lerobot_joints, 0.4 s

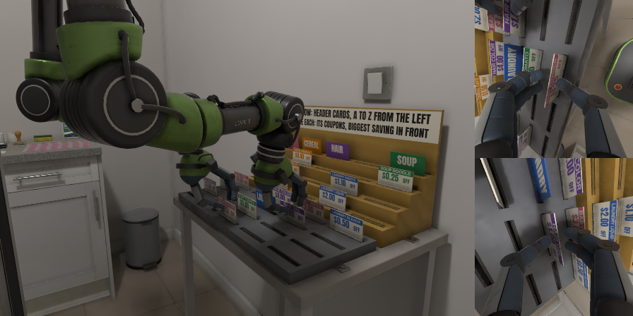R joints -15 -3 96 12 -97 16, 487 -88 47, 53 14 -83, 85 -10 53, 20, tips 0 -13 146, 12 24 146, -12 24 146. L joints -35 -15 106 13 -92 35, 372 19 45, 53 -15 -84, -85 -9 -52, 20, tips 0 12 145, 12 -25 146, -12 -25 146. Torso joints 791. Base. Camera 23 -637 305, 50 84 -20, 86 -51 -1
{"right_j1.pos": -15.1, "right_j2.pos": -3.4, "right_j3.pos": 95.7, "right_j4.pos": 11.7, "right_j5.pos": -97.1, "right_j6.pos": 15.6, "right_grip.pos": 16, "right_thumb_x.pos": 0.0, "right_thumb_y.pos": -12.6, "right_thumb_z.pos": 145.8, "right_index_x.pos": 11.5, "right_index_y.pos": 24.4, "right_index_z.pos": 146.2, "right_middle_x.pos": -11.5, "right_middle_y.pos": 24.4, "right_middle_z.pos": 146.4, "left_j1.pos": -34.9, "left_j2.pos": -14.8, "left_j3.pos": 106.2, "left_j4.pos": 12.8, "left_j5.pos": -92.3, "left_j6.pos": 34.6, "left_grip.pos": 16, "left_thumb_x.pos": 0.0, "left_thumb_y.pos": 12.4, "left_thumb_z.pos": 145.4, "left_index_x.pos": 11.5, "left_index_y.pos": -24.6, "left_index_z.pos": 146.5, "left_middle_x.pos": -11.5, "left_middle_y.pos": -24.6, "left_middle_z.pos": 146.4, "t1.pos": 791.4, "forward.pos": 0.0, "left.pos": 0.0, "turn_left.pos": 0.0}

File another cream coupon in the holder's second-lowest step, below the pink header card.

{"right_j1.pos": -15.1, "right_j2.pos": -3.6, "right_j3.pos": 93.7, "right_j4.pos": 11.7, "right_j5.pos": -94.9, "right_j6.pos": 15.2, "right_grip.pos": 16, "right_thumb_x.pos": 0.0, "right_thumb_y.pos": -13.0, "right_thumb_z.pos": 146.0, "right_index_x.pos": 11.5, "right_index_y.pos": 24.3, "right_index_z.pos": 146.2, "right_middle_x.pos": -11.5, "right_middle_y.pos": 25.2, "right_middle_z.pos": 146.6, "left_j1.pos": -35.2, "left_j2.pos": -15.0, "left_j3.pos": 104.4, "left_j4.pos": 12.8, "left_j5.pos": -90.2, "left_j6.pos": 34.4, "left_grip.pos": 16, "left_thumb_x.pos": 0.0, "left_thumb_y.pos": 11.8, "left_thumb_z.pos": 145.7, "left_index_x.pos": 11.5, "left_index_y.pos": -25.1, "left_index_z.pos": 146.5, "left_middle_x.pos": -11.5, "left_middle_y.pos": -24.2, "left_middle_z.pos": 146.4, "t1.pos": 791.4, "forward.pos": -0.1, "left.pos": -0.1, "turn_left.pos": 0.0}
